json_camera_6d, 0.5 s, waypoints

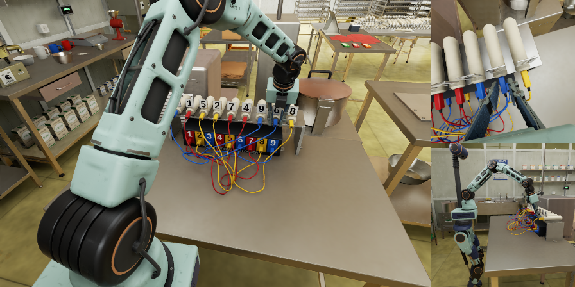R 228 -87 826, 11 54 84, 97 11 -20, 25. Base. Camera 1465, -3 -80 -60
{"arm": {"position": [0.228, -0.087, 0.826], "rotation": [0.197, -0.836, 0.512, 0.975, 0.111, -0.195], "gripper": 0.025}, "base": [0.000, 0.000, 0.000]}

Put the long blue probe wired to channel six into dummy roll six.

{"arm": {"position": [0.220, -0.096, 0.802], "rotation": [0.197, -0.837, 0.511, 0.975, 0.111, -0.195], "gripper": 0.025}, "base": [0.000, 0.000, 0.000]}
